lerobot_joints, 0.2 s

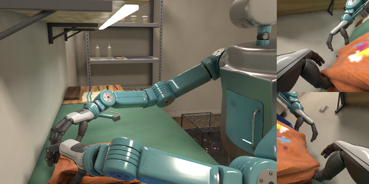R joints 69 10 -42 53 74 -31 -37, 751 -22 77, 41 39 -82, 59 57 57, 60, tips 14 9 125, 21 84 126, 4 84 125. L joints 58 15 -21 65 66 -44 -41, 738 123 77, 43 -37 -82, -63 53 -57, 60, tips 16 -10 125, 21 -84 125, 4 -84 125. Torso joints 214. Base. Camera 643 661 414, -18 -95 -24, -98 18 0
{"right_j1.pos": 69.1, "right_j2.pos": 9.6, "right_j3.pos": -41.8, "right_j4.pos": 53.1, "right_j5.pos": 74.1, "right_j6.pos": -31.3, "right_j7.pos": -37.0, "right_grip.pos": 63, "right_thumb_x.pos": 14.3, "right_thumb_y.pos": 9.1, "right_thumb_z.pos": 124.7, "right_index_x.pos": 21.5, "right_index_y.pos": 84.2, "right_index_z.pos": 125.6, "right_middle_x.pos": 4.3, "right_middle_y.pos": 84.2, "right_middle_z.pos": 125.0, "left_j1.pos": 58.5, "left_j2.pos": 14.7, "left_j3.pos": -20.6, "left_j4.pos": 65.1, "left_j5.pos": 66.0, "left_j6.pos": -44.3, "left_j7.pos": -40.7, "left_grip.pos": 62, "left_thumb_x.pos": 15.7, "left_thumb_y.pos": -9.5, "left_thumb_z.pos": 124.7, "left_index_x.pos": 21.1, "left_index_y.pos": -84.2, "left_index_z.pos": 125.4, "left_middle_x.pos": 4.3, "left_middle_y.pos": -84.3, "left_middle_z.pos": 125.3, "t1.pos": 213.7, "forward.pos": 0.0, "left.pos": 0.0, "turn_left.pos": 0.0}

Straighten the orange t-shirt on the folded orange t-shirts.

{"right_j1.pos": 68.9, "right_j2.pos": 9.5, "right_j3.pos": -41.9, "right_j4.pos": 53.3, "right_j5.pos": 73.9, "right_j6.pos": -31.1, "right_j7.pos": -36.7, "right_grip.pos": 61, "right_thumb_x.pos": 18.4, "right_thumb_y.pos": 11.0, "right_thumb_z.pos": 124.5, "right_index_x.pos": 21.4, "right_index_y.pos": 84.0, "right_index_z.pos": 124.7, "right_middle_x.pos": 4.4, "right_middle_y.pos": 84.8, "right_middle_z.pos": 124.9, "left_j1.pos": 58.4, "left_j2.pos": 14.7, "left_j3.pos": -20.6, "left_j4.pos": 65.3, "left_j5.pos": 65.7, "left_j6.pos": -44.2, "left_j7.pos": -40.4, "left_grip.pos": 62, "left_thumb_x.pos": 15.7, "left_thumb_y.pos": -9.9, "left_thumb_z.pos": 124.6, "left_index_x.pos": 21.1, "left_index_y.pos": -84.4, "left_index_z.pos": 125.5, "left_middle_x.pos": 4.3, "left_middle_y.pos": -84.5, "left_middle_z.pos": 125.3, "t1.pos": 213.7, "forward.pos": 0.1, "left.pos": 0.0, "turn_left.pos": 0.0}
